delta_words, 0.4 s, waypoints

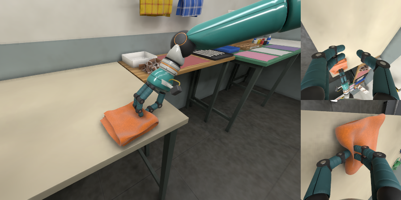R -23 258 310, -49 82 -28, -71 -57 -42, 5, tips 0 -9 142, 12 13 146, -12 13 145. L -323 126 136, 1 84 55, -47 -48 74, 28, tips 0 23 145, 12 -22 147, -12 -22 146. Base. Head -31 34. Camera 1060, 0 56 83, 100 0 0

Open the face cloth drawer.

R left 1 up 6 near 2 tipaway 1 tipright 1 close 5t500521488i500479490m500480491 L right 0 open 1t500500500i500500500m500499500 B500500500
